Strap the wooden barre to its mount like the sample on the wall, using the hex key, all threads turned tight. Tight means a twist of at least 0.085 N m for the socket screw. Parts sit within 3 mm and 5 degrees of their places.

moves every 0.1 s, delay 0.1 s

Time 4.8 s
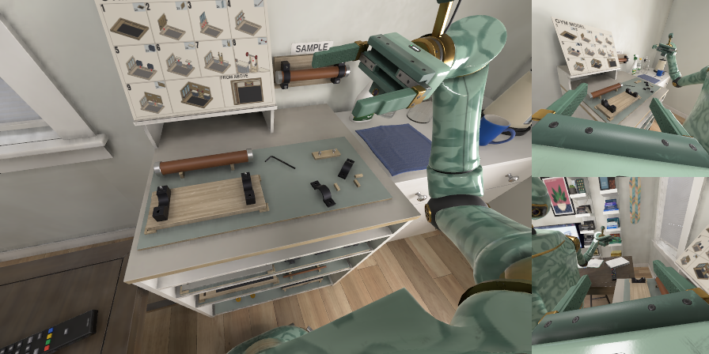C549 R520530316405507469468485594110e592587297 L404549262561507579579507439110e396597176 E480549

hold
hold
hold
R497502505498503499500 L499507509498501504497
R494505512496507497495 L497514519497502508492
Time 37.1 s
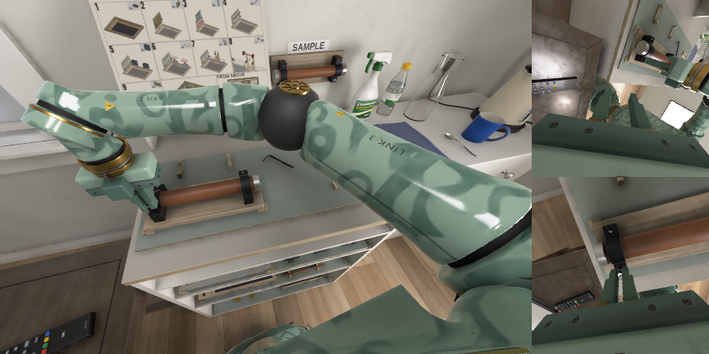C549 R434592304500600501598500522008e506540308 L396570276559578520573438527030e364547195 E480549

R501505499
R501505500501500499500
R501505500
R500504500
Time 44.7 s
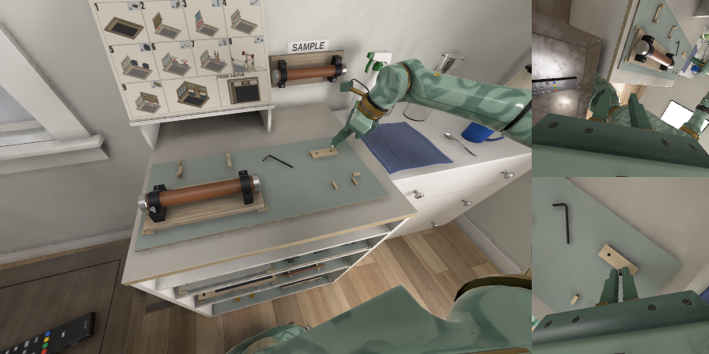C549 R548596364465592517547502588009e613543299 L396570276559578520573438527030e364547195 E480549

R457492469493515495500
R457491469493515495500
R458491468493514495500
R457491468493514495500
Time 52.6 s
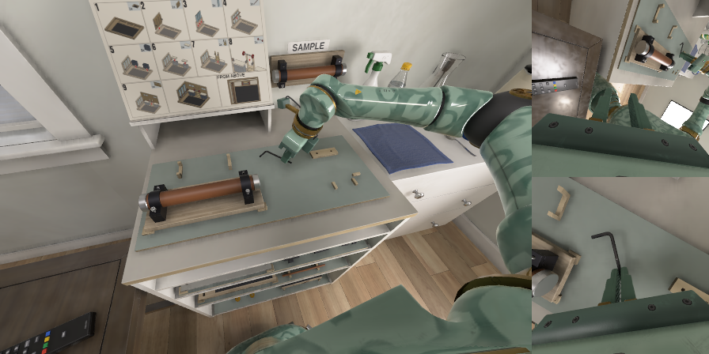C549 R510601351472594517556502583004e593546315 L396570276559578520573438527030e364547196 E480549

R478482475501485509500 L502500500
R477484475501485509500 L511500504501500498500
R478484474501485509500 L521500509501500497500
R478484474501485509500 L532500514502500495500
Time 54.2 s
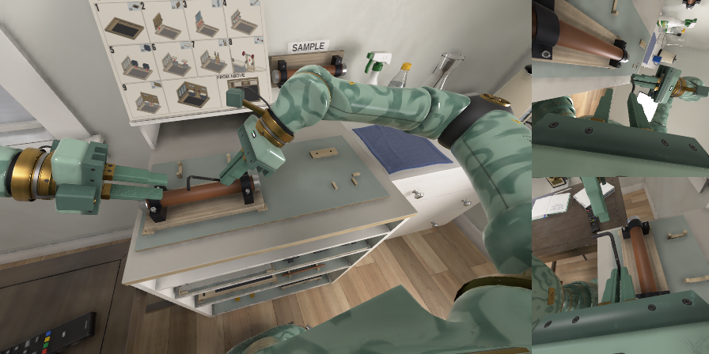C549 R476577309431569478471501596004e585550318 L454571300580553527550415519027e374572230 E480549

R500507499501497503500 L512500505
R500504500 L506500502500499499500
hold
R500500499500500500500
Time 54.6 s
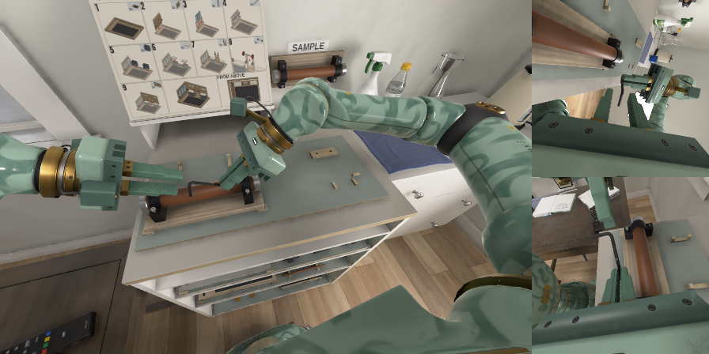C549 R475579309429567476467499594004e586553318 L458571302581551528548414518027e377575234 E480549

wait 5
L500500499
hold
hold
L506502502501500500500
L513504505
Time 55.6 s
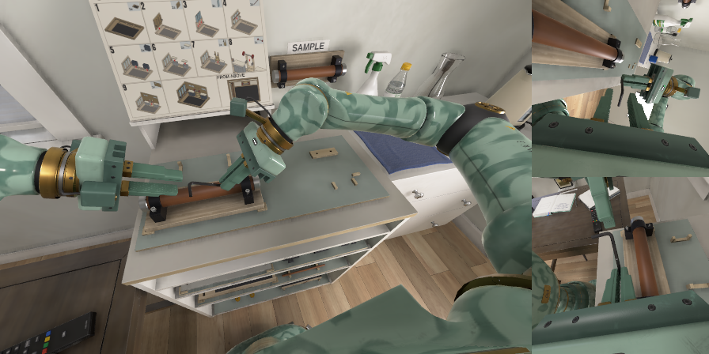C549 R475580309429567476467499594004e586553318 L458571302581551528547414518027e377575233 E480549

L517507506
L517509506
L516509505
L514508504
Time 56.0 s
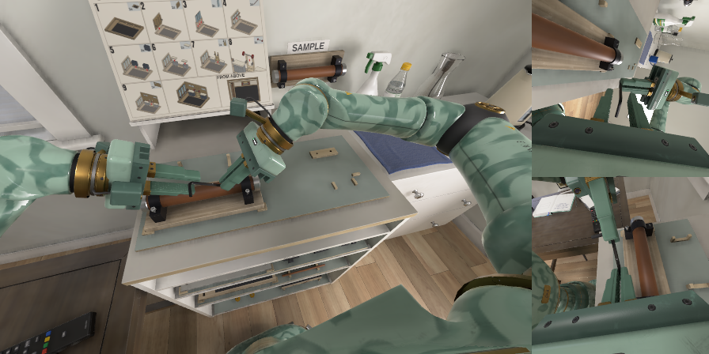C549 R475580309429567476467499594004e586553318 L465574304581551528547414518027e380577237 E480549

L511506503
L508504502
L504502501
hold
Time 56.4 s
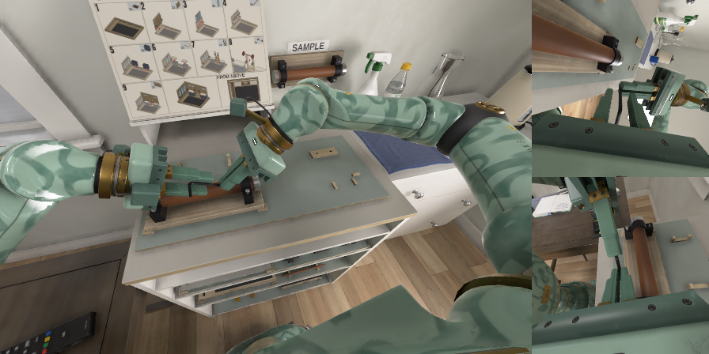C549 R475580309429567476467499594004e586553318 L470577306581551528547414518027e383579240 E480549

hold
L500500499500501501473
hold
L501499500500500500500
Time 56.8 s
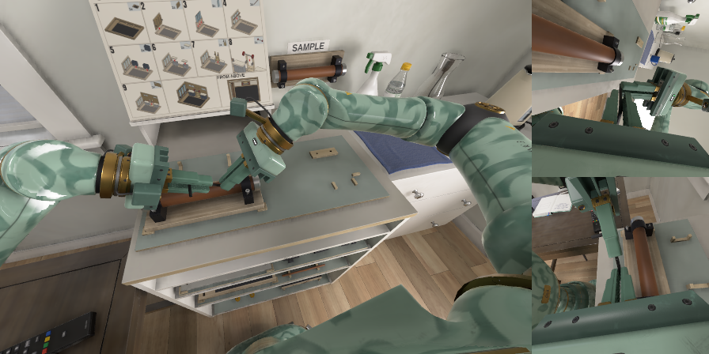C549 R475580309429567476467499594004e586553318 L470578306581551528548414517004e383579241 E480549

hold
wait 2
R500500499500500500516
hold
L500500499
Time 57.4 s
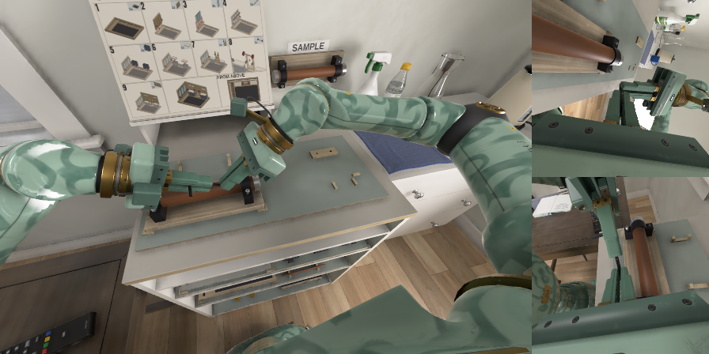C549 R475580309429567476467499594015e586553317 L470578306581551528548414518005e383579241 E480549

hold
R505495502
R513488505
R526483508
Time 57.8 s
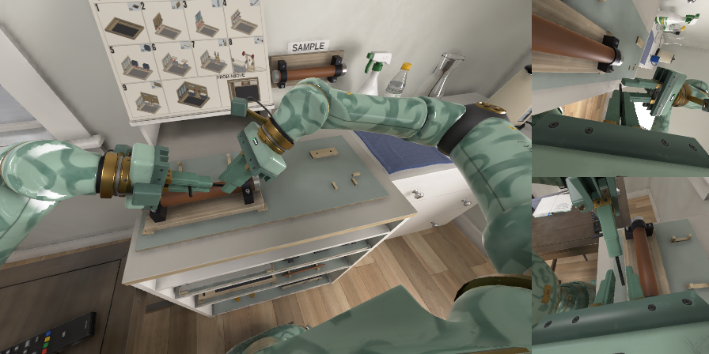C549 R476579309429567476467499594020e587553317 L470578306581551528548414518005e384579241 E480549

R538483512
R546487514 L502499501499498501500
R550491515 L503499502497496503500
R552494516 L505499503494494506500
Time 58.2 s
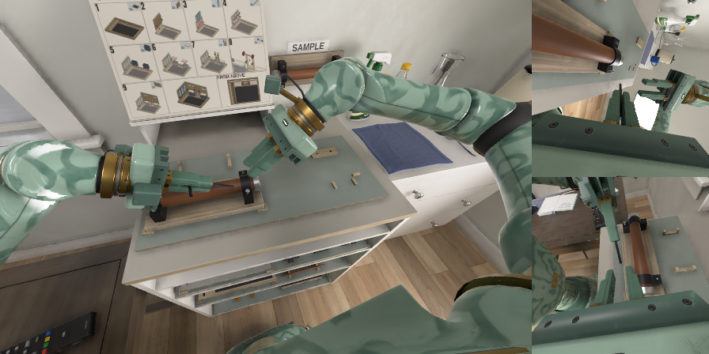C549 R489573313429567476467499594020e600549310 L470578306581551528548414518005e384579241 E480549

R553495516500500500500 L507499504492491508500
R551496516 L508499505491489509500
R548496515 L508499505490488509500
R542497513 L507499505490488509500
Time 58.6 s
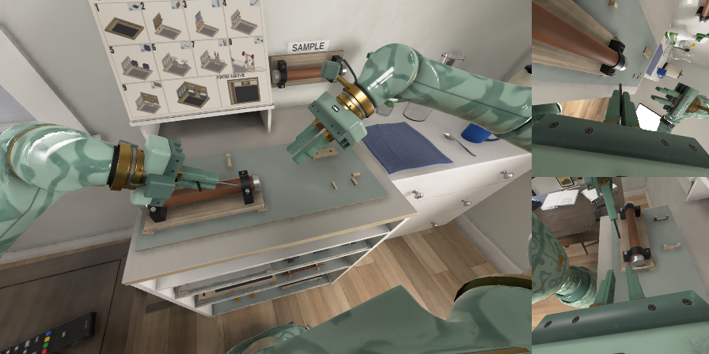C549 R514570321429566476467499594020e614545298 L473578308571564531554423534005e385574249 E480549

R534497510 L507499505490488509500
R526498508 L507499505490488510500
R518499505 L507498504490488510500
R511499503 L507498504490489509500
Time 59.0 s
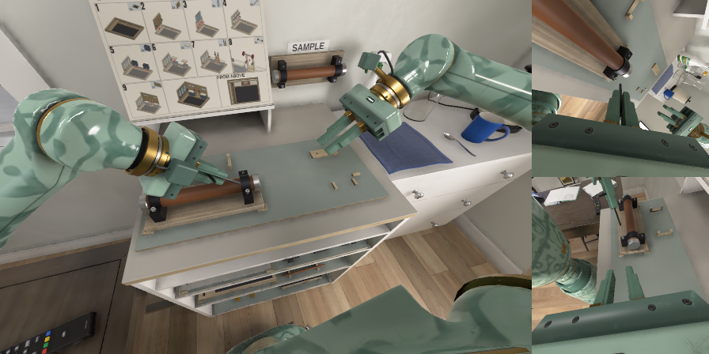C549 R529569326429566476467499594020e620543290 L476578311554578531556438556005e390565260 E480549

L507499503489489509500
L507498503490488509500
L508498503490488509500
L508498503490489509500
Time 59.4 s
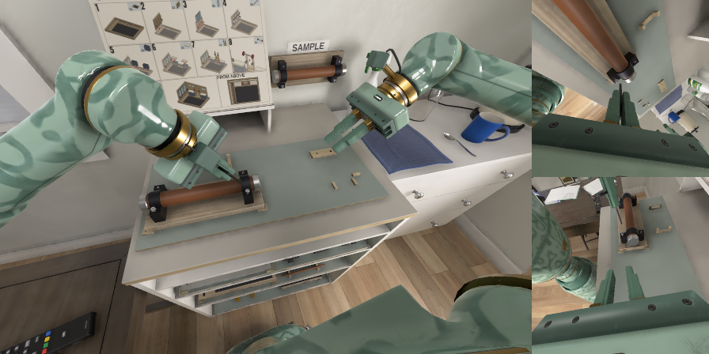C549 R532569327429566476467499594020e621542289 L479577312540588526553455572005e398555269 E480549

L507498503490489510500
L507498503490489510500
L507497503490488509500
L507497502490489508500
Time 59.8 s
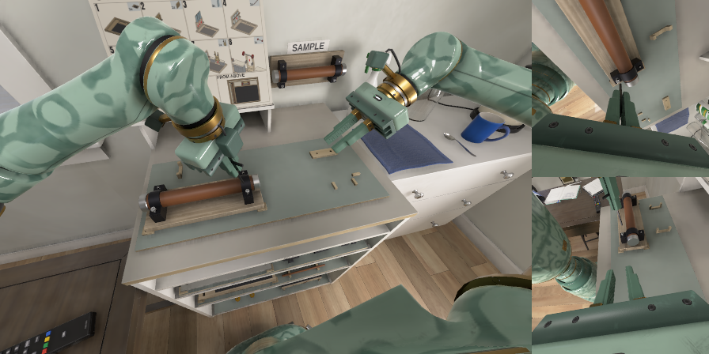C549 R532569327429566476467499594020e621542289 L482577314522596517545475586005e409544277 E480549

L507497502491490508500
L506498501493491507500
L505499501494493506500
L503502501496495504500
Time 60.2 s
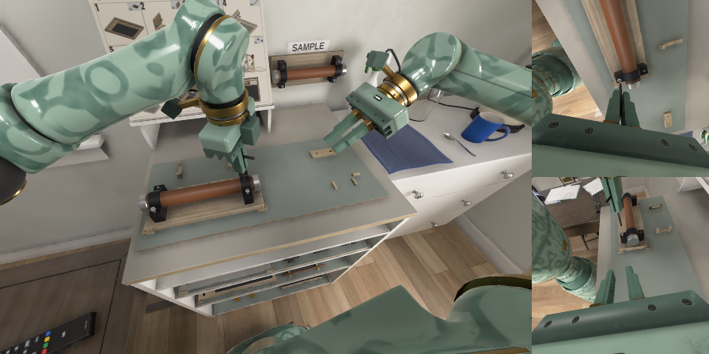C549 R532569327429566476467499594020e621542289 L486576315506600504531495595005e420537281 E480549

L502507500498497502500
L501508499
hold
hold
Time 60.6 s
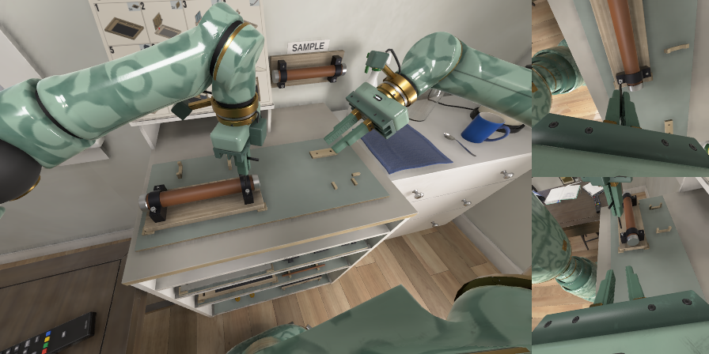C549 R532569327429566476467499594020e621543289 L487578315502600499526500597005e424536281 E480549

hold
L500505501
L501510501499499501500
L501509500
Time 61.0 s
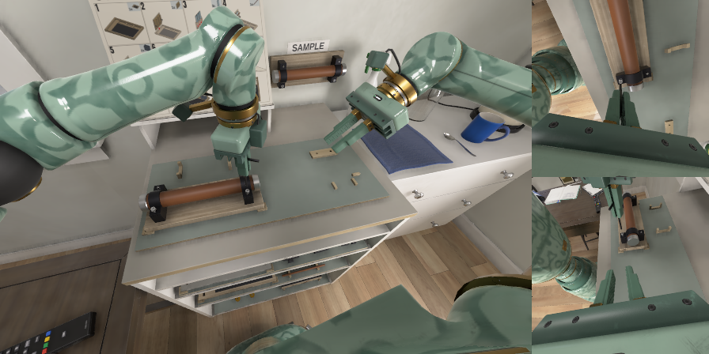C549 R532569327429566476467499594020e621543289 L487579315502600500526500597005e423537282 E480549

L501506500500499500500
L500503500
hold
hold
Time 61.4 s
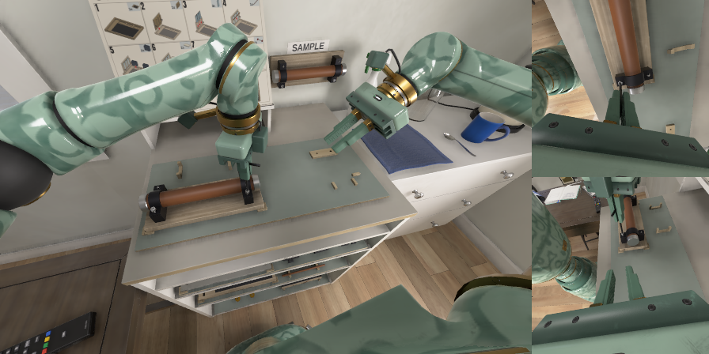C549 R532569327429566476467499594020e621542289 L487583316501600499524501597005e424539282 E480549

hold
L500503499
L500506499500502500500
L499505499500509500500
L500503499500517500500
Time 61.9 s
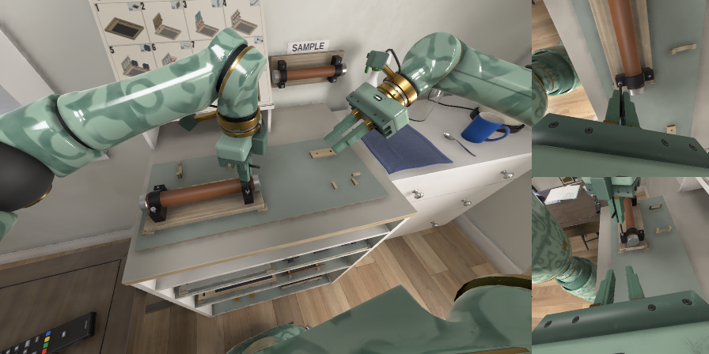C549 R532569327429566476467499594020e621542289 L487584316501600499526501597005e424540282 E480549

L500501499500531500500
L500500499500544501500
L500500499500549501500
L499500499500549501500e500492500
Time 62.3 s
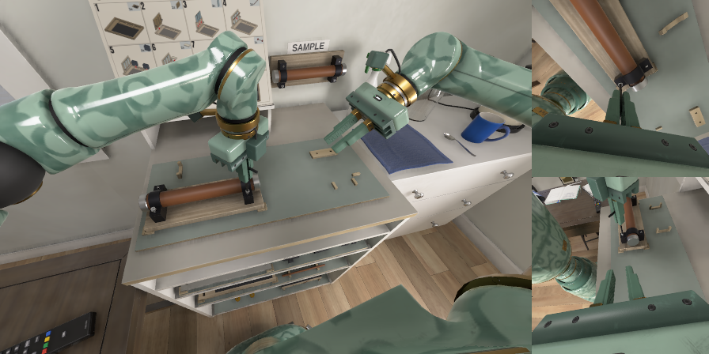C549 R532569327429566476467499594020e621542289 L487584316501600499558500582005e423537281 E480549

L499500499500550501500
L499500499500550501500
L499500499500549501500
L499500500499549501500
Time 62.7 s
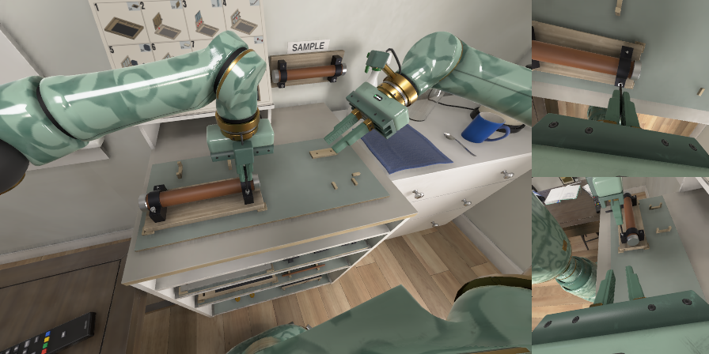C549 R532568327429566476467499594020e621542289 L487584315501600499599499510005e423532281 E480549

L499500500499550501500
L499500499500550501500e500494499
L499500499501550501500
L499500500500549501500
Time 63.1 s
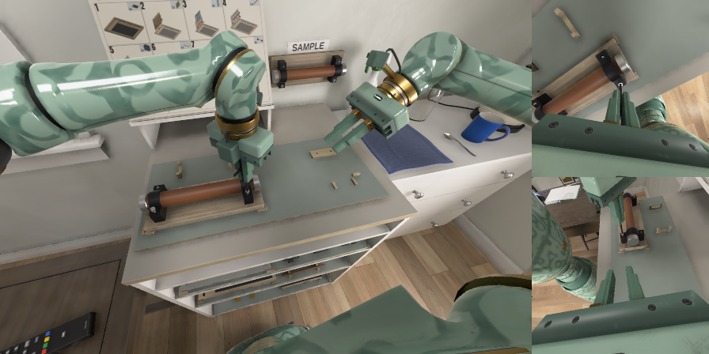C549 R532568327429566476467499594020e621542289 L487584315501600498585498447005e423529281 E480549

L499500500499549501500
L499500500500549501500
L499500500500550501500
L499500500500550501500
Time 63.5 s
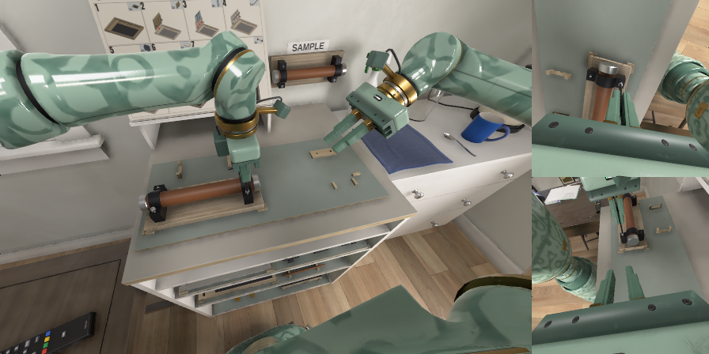C549 R532569327429566476467499594020e621543289 L487585316502600499525498403005e423525280 E480549

L499500500500550501500e503495500
L499500500500549501500
L499500500500550501500
L499500500501546501500
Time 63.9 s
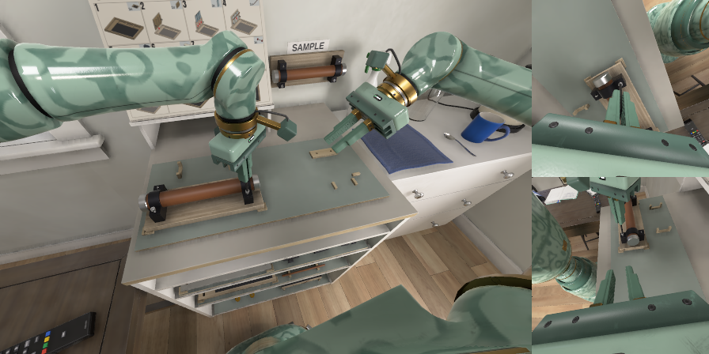C549 R532568327429566476467499594020e621542289 L487584316502600498444500417005e424523280 E480549

L499500500501529501500
hold
L499500500500501501500
hold
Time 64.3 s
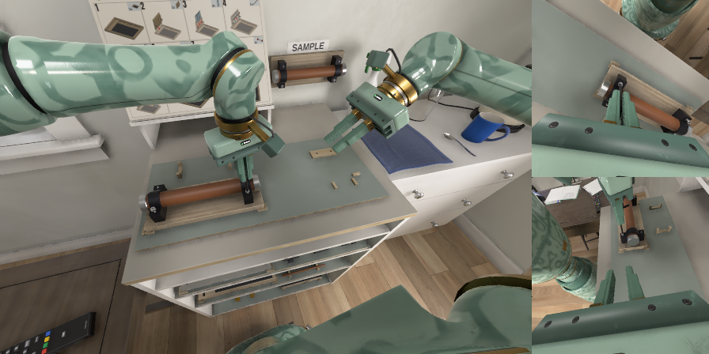C549 R532568327429566476467499594020e621542289 L487585316502600499414501450005e424521279 E480549

L499499500
L499496500
L499492500500497501500
L499493500501477501500
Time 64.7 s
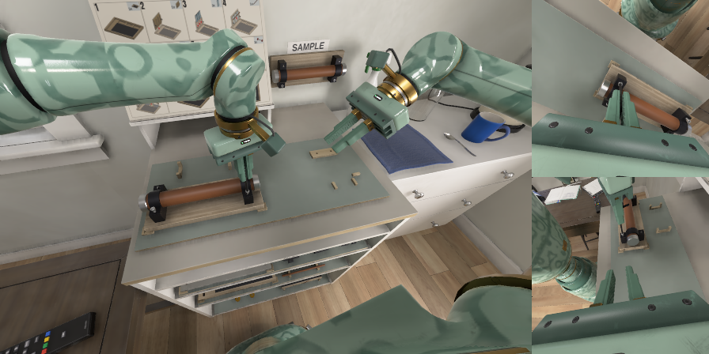C549 R532568327429566476467499594020e621542289 L487584316502600498414501450005e424521279 E480549

L500496499501456500500e499504501
L501499499500447499500e496509501
L500500499500445499500
L500500499500445499500
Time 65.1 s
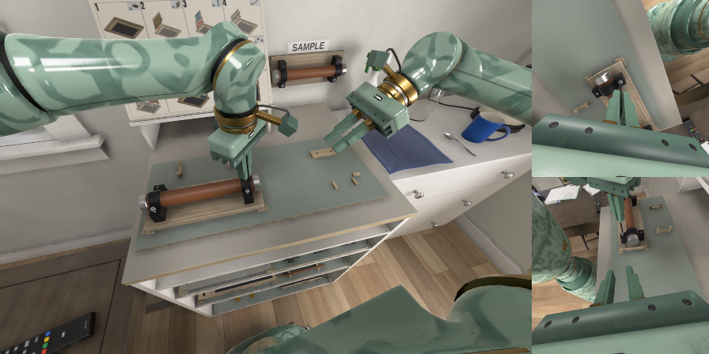C549 R532568327429566476467499594020e621542289 L487582316501600499462499408005e424521279 E480549

L500499499500446500500
L500499499501445500500
L501500499501445499500
L500500499500445499500e499510502
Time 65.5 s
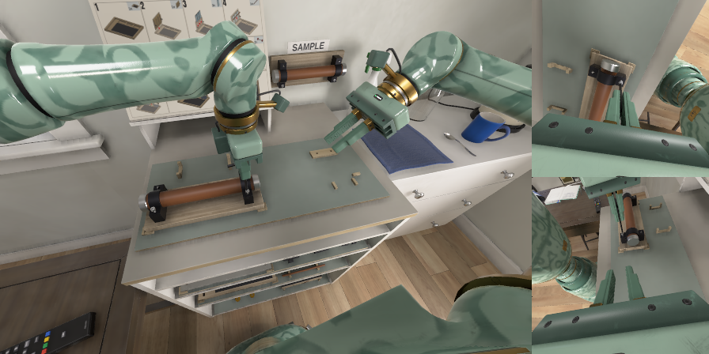C549 R532568327429566476467499594020e621542289 L487582315501600499543499410005e423524280 E480549

L500499499500445499500
L500500499500445500500
L500500499500445500500
L501500499500445500500e501513502
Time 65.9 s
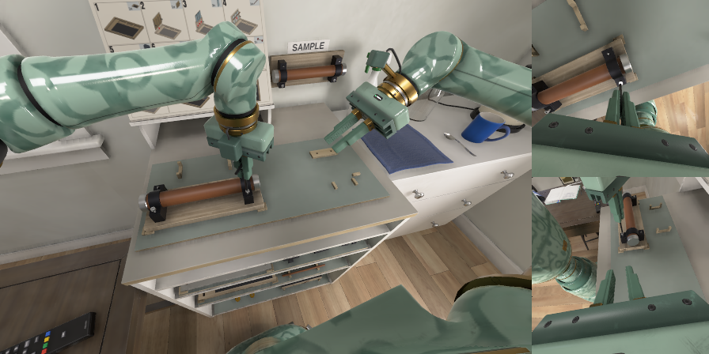C549 R532568327429566476467499594020e621542289 L487582315501600499596499471005e423528280 E480549

L501499500500445500500
L500500500500445499500
L500500499501446500500
L501500499500446500500
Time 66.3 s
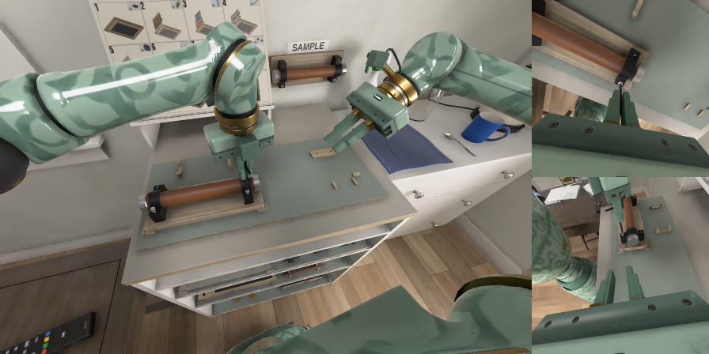C549 R532568327429566476467499594020e621542289 L487582316501600499585500552005e423533281 E480549

L501500500500445499500
L500500500500445499500
L500501499500447500500
L500504499500460500500
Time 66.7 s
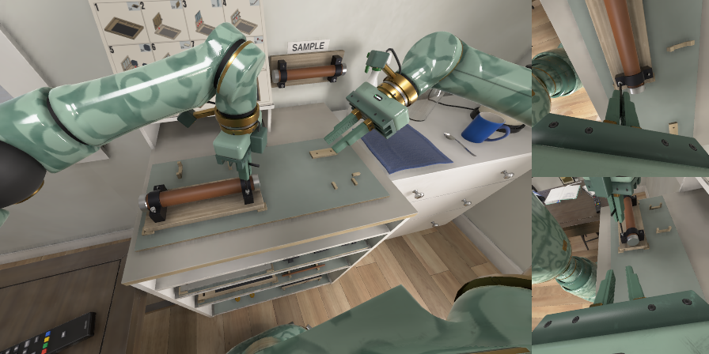C549 R532568327429566476467499594020e621542289 L487583316501600499519501598005e424537282 E480549

L500506500500477500500
L500504500500496500500
L500502499500513500500e500502500
L500500499500532500500
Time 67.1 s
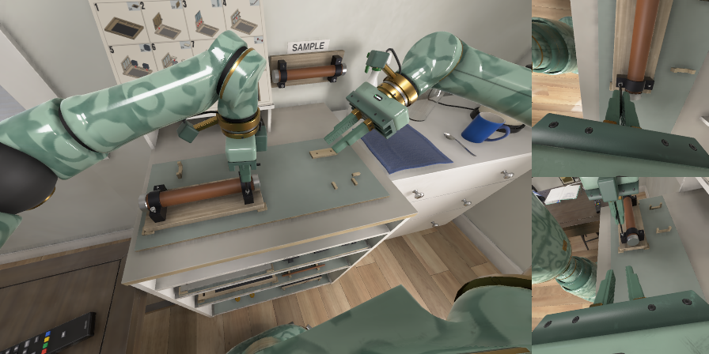C549 R532568327429566476467499594020e621542289 L487584316501600498495502600005e424541282 E480549

L500500499500548501500
L500500499500554501500
L499500499500555501500
L499500499500555501500
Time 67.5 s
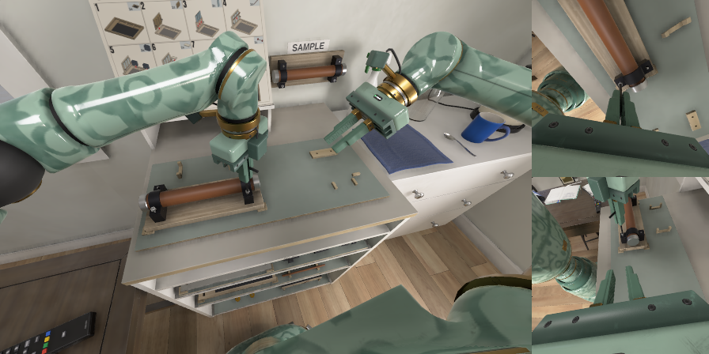C549 R532568327429566476467499594020e621542289 L487585316501600499561500579005e424537282 E480549

L499500499500554501500e499492499
L499500499500555501500
L499500499500555501500
L499500500500555501500
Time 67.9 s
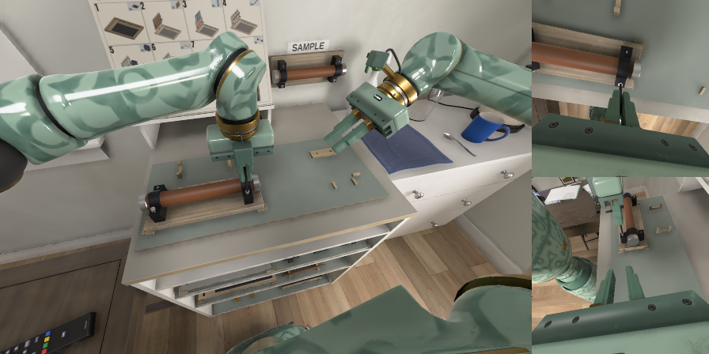C549 R532569327429566476467499594020e621542289 L487585315501600499598499518005e423533281 E480549

L499500500500555501500
L499500500500555501500
L499500500500555501500
L499500500500555501500e500495499
